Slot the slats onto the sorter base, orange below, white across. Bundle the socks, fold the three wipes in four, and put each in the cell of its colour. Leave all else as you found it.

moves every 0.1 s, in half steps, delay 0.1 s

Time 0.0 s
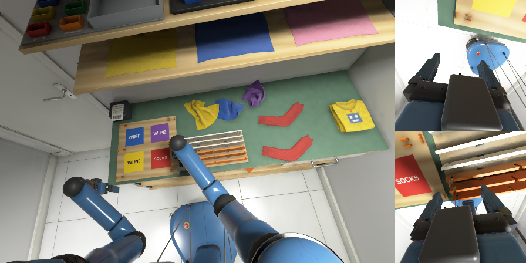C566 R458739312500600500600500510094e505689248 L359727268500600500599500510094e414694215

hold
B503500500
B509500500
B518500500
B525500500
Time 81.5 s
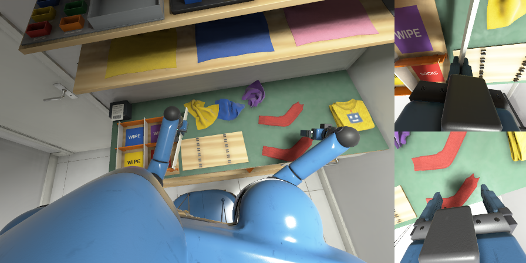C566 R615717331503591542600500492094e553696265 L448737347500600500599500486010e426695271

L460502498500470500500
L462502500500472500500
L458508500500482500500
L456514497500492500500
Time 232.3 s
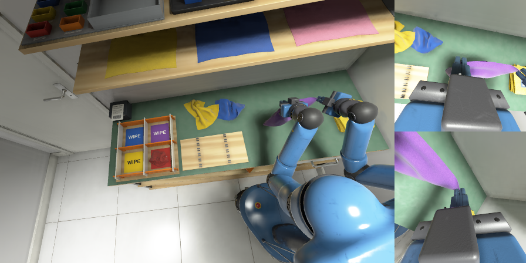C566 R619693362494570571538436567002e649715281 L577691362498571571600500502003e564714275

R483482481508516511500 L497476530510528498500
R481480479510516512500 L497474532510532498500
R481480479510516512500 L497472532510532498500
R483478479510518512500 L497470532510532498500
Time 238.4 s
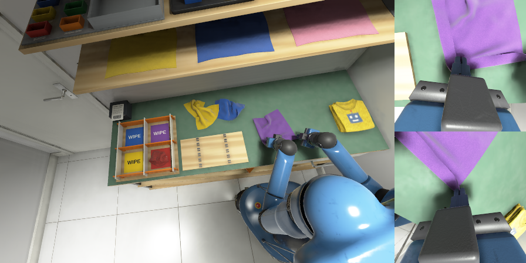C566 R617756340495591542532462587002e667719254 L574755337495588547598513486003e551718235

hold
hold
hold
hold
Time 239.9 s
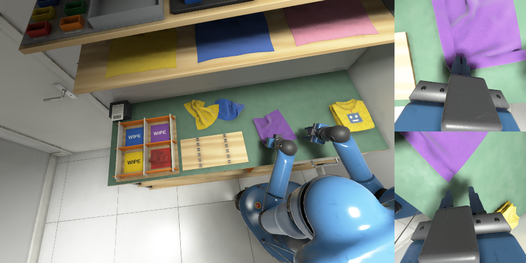C566 R623742343489593535525469592046e662719260 L574755336495588547598513486003e551718235

R528472559481474507503
R523476546485478506500
R516482531491486505500
R508490515496494501500
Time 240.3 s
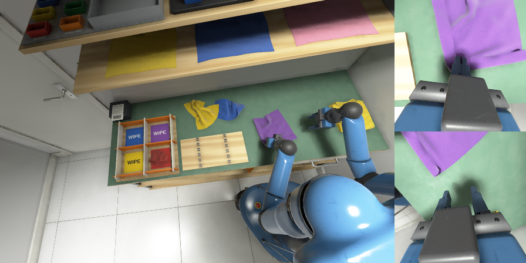C566 R628737355477596519508483598050e659717275 L574755337495588547598513486003e551718235

hold
R500500500500500500500
hold
hold
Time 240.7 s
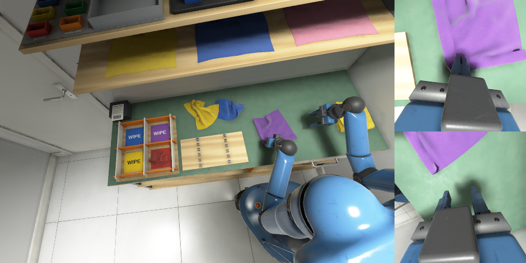C566 R629737356477596518508483598050e659717277 L574755337495588547598513486003e551718235

hold
hold
L500500500500500500531
hold
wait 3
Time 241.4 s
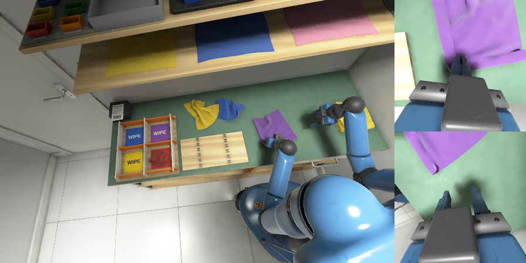C566 R629737356477596518508483598050e659717277 L574755337495588547598513486019e551718235

hold
hold
hold
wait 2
R500500502 L499486496
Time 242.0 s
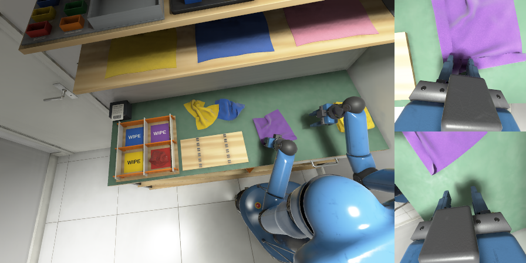C566 R629737356477596518508483598050e659717277 L574755337495588547598513486034e551718235

R501500506500502500505 L495472491
R500500510500504500500 L492456489
R500498512498504500509 L487446490500502500507
R502498514498506500500 L481452503498512502500
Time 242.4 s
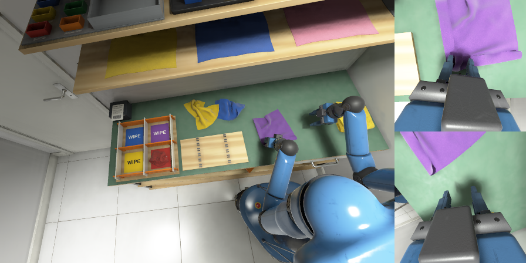C566 R629736358478596518510484598057e658717278 L572746334496588547598513486034e551718234

R502500516498506500506 L479468519493526505515
R501500520498506500500 L477480531491532507500
R501500520500506500504 L476484539493532507516
R503500519500506500500 L476486541493532505500
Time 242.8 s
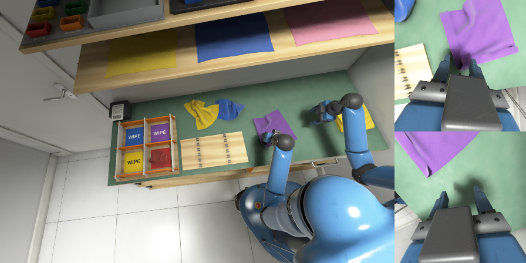C566 R629737362479596518514485598067e658716282 L567740341502590543592515464057e555719243

R503500519498506498505 L474486541493532505507
R501498518498506498500 L472486538493532507500
R501500518498506500504 L474486539493534507508
R501500518498508500500 L474486539493534507500
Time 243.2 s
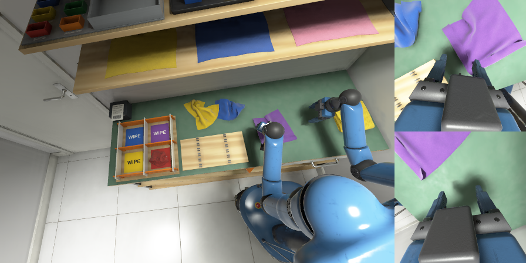C566 R629737366480596518518486597076e657715286 L562738348507593537581516444071e556719257

R501500518500508500503 L474486539493532507505
R502500516500506500500 L477486535493528505500
R502498512498504500500 L479488529493524503503
R500498510 L485490522495520503500
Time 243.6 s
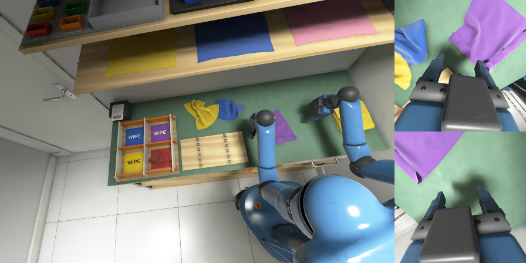C566 R630737370481597518523487596079e656714289 L557735356512595530565516425080e554716270

R501500506500502500500 L488494514497512504500
L495496505500506502500
R500498500
L500498500
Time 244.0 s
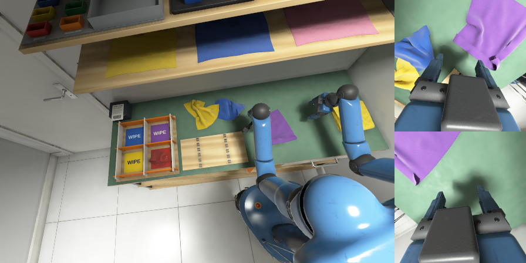C566 R630737371482597517524487596079e656713290 L555734359512595527558515420080e553715273

L500500500
R500500500
hold
hold
R496500497 L502502498500504502497
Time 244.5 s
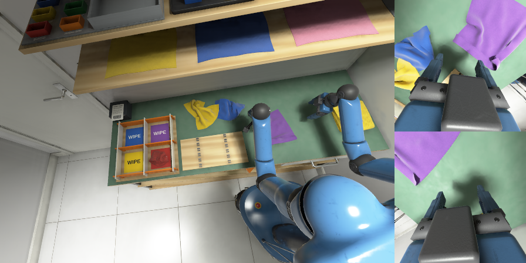C566 R630737371482597518524487596079e656713290 L555734359512595527558515420080e553715273

R490502497498500502492 L507504497500510502500
R483504495 L511506494501518504500
R477506492498498502483 L513506492503524505500
R471508490497496504500 L516508490503528507485
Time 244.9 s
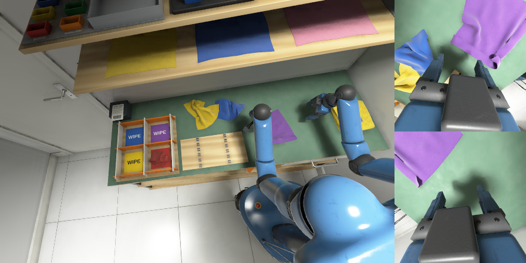C566 R626738370480597516524489597074e655713290 L557735358513595527544518412070e554716272

R469508491497498504474 L520510489503532507476
R469508491497498504500 L520512489505532507500
R469508491497496504492 L520512489505534509491
R467508489497496504500 L520510489503534509500
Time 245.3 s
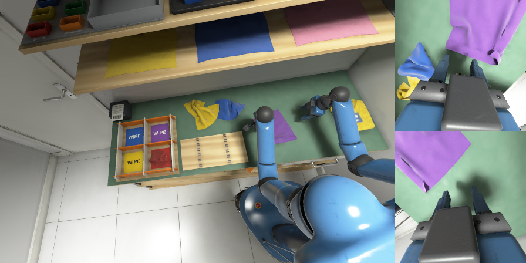C566 R620740368478597513522492597045e654713289 L561738356514596526522523405044e555717268

R467506489497498504491 L518510489503532507492
R469508489497498504500 L518512487503532507500
R467508491497498504491 L520510487505534507491
R467508491495498503500 L520510489505534507500
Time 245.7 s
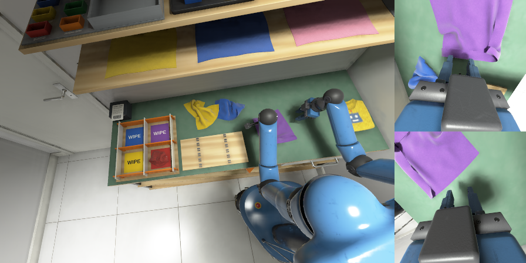C566 R612742366475596511520494598027e652713289 L565740353515596525496526403027e556717266

R469506491495496503492 L520512489503532509491
R469508491497496504500 L520512489503532509500
R469508491497498504491 L518510489503534507492
R469508489497498504500 L518510489505534507500
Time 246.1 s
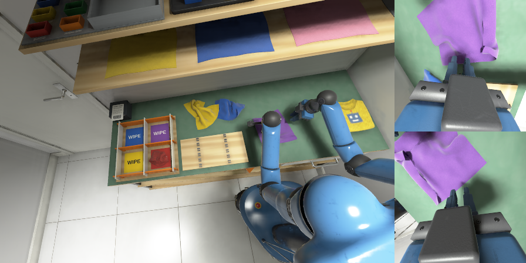C566 R604744363472596507518498598009e650713289 L570743350516596524467527410010e557718263

R469508489497498504491 L518512491505532507491
R471512492497496504500 L516514490503532509500
R473518492497496504500 L515518492503530507500
R473532494 L518532491501520504500
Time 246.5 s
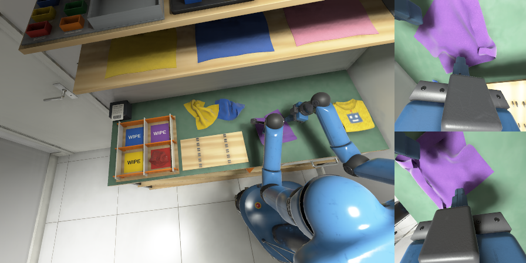C566 R598747362470595505516500599000e649713289 L574747348516596523446527421000e557718261

R471544494 L520544489502508502500
R475546494 L518546491
R483542495 L513542494
R488534498 L509530495
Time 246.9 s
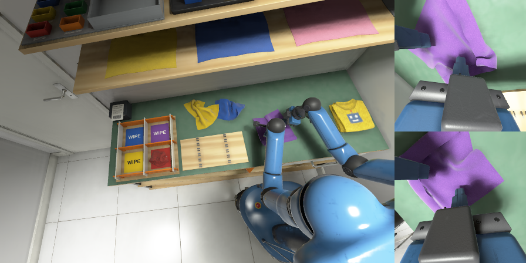C566 R593757361470595505516500599000e648713288 L577757347515596523444527422000e557719257

R492522499 L507522497
R496510499
L500502498
hold
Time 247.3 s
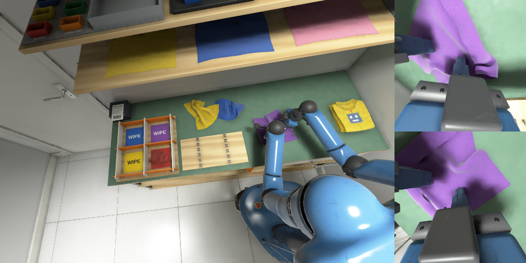C566 R592759361470595505516500599000e647713288 L578759346515596523444528422000e557719256

hold
L500500502
hold
hold
hold
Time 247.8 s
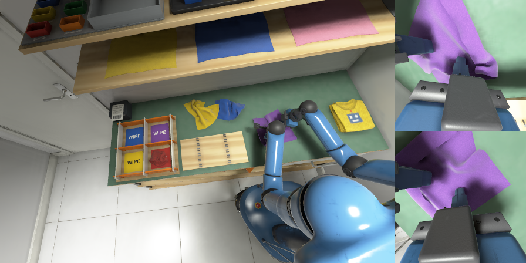C566 R592759361470595505516500599000e647713288 L578759346515596523444528422000e557719256

L497500495
L492500489
L487500480
L482500475
L478498470
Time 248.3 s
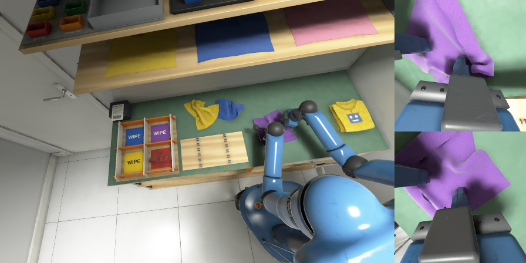C566 R592759361470595505516500599000e647713288 L575759342515596523444528422000e556719251

L477500466
L477500464
L475500464
L475500466
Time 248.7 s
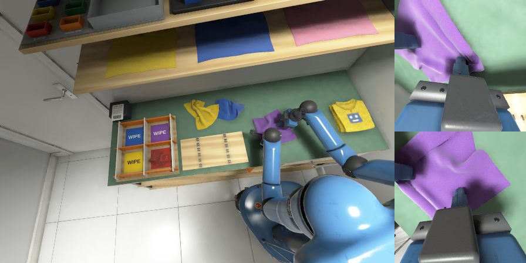C566 R592759361470595505516500599000e647713288 L570759335516596523444528422000e555719243

L475500466
L475500466
L475502464
L475502464
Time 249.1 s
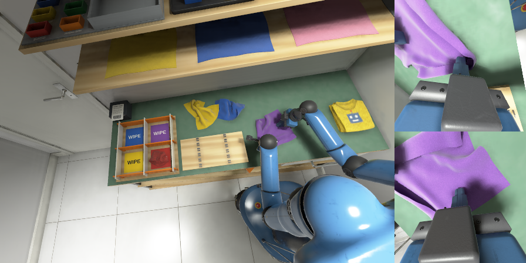C566 R592759361470595505516500599000e647713288 L564759327516596523444528422000e556718235

L475500466
L475500466
L475500466
L475500466
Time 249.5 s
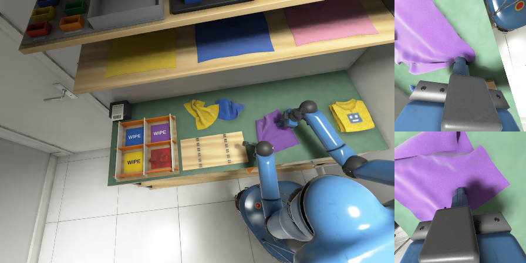C566 R592759361470595505516500599000e647713288 L559759320516596523444528422000e558717228

L477498466
L480486471
L485474478
L488466484
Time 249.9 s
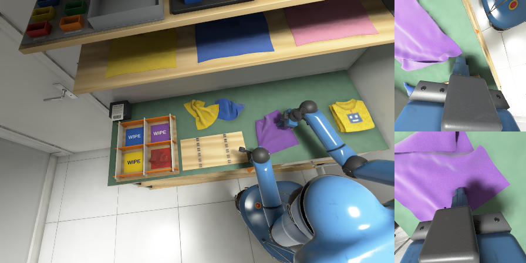C566 R592759361470595505516500599000e647713288 L555757313516596523444528422000e561715223

L492462489498500500510
L494462499498494498507
L495466509500488498511
L495472521503478496500
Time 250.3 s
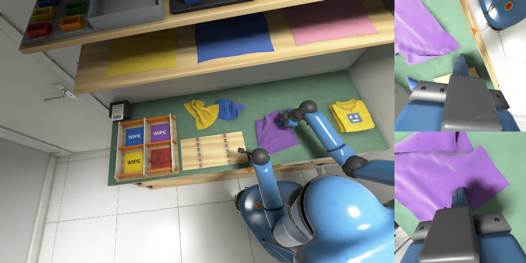C566 R592759361470595505516500599000e647713288 L553749312516596523447528420000e561716224

L495478532503470494515
L497482536503466492500
L497482536503466492507
L495480536503466494500
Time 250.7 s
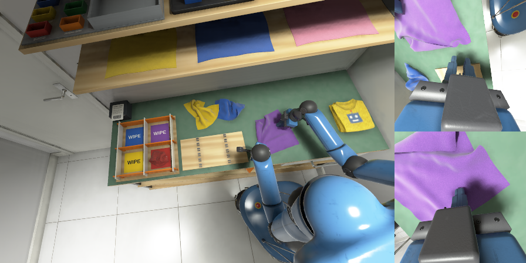C566 R592759361470595505516500599000e647713288 L552744319514595529468532411025e560717230

L495480536503468494508
L494482538503468492500
L495482536503466492508
L495480536503466494500
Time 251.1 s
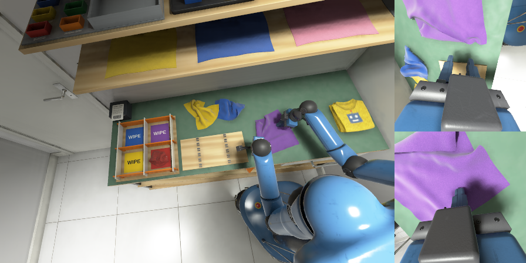C566 R592759361470595505516500599000e647713288 L551739328510593535497535406042e558718236

L495480536503468494505
L495484532503470494500
L496486528503474494503
L497488520503482496500
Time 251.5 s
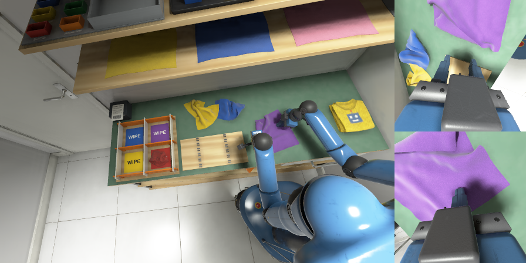C566 R592759361470595505516500599000e647713288 L550735335506592538520537409050e556719243

L498492514502486498500
hold
L500498502
hold
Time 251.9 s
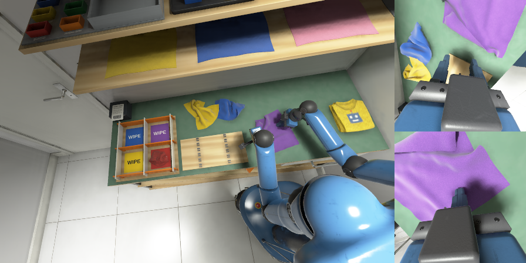C566 R592759361470595505516500599000e647713288 L549734337504592540526537411050e556719244

hold
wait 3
L501502504496496497500
L505504507495490495495
L508506511493484495500
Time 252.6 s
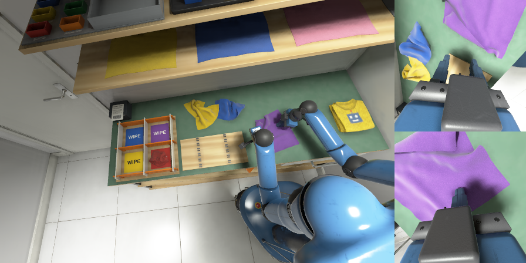C566 R592759361470595505516500599000e647713288 L550735337504592538530535411050e556719246

L510508516489480492490
L511508520487476490500
L515510520485472490492
L515510520485472490500
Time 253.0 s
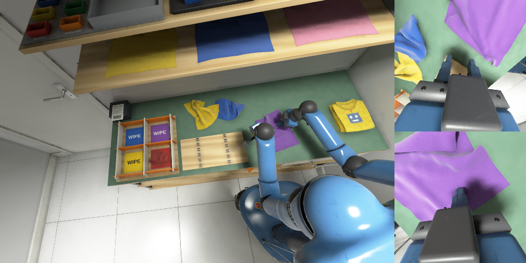C566 R592759361470595505516500599000e647713288 L553737342505596529550523417036e555719254

L515510522485472490495
L517510523485472490500
L517508523485472490495
L517508521485472490500
